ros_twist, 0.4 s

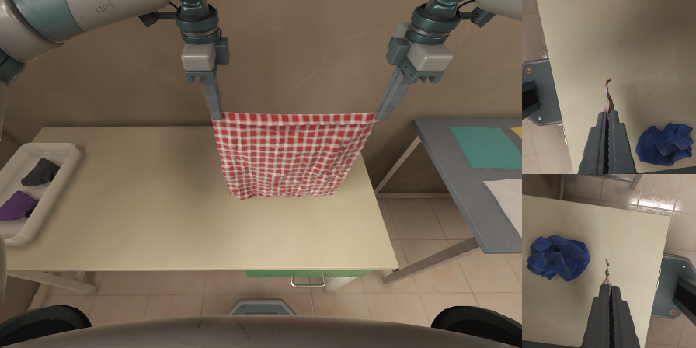R 546 -283 1270, -1 0 -100, -100 0 1, 2. L 547 102 1270, 0 0 -100, 100 0 0, 2. Base. Head 0 55. Camera 128 -2 1623, 57 0 -82, 0 -100 0

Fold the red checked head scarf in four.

right_twist: {linear: {x: 0.124, y: 0.128, z: -0.011}, angular: {x: 0.00, y: 0.00, z: 0.00}}
right_gripper: {position: 0.001}
left_twist: {linear: {x: 0.125, y: 0.126, z: -0.013}, angular: {x: 0.00, y: 0.00, z: 0.00}}
left_gripper: {position: 0.001}
cmd_vel: {linear: {x: 0.000, y: 0.000}, angular: {z: 0.000}}
head: {pan: 0.00, tilt: 0.00}
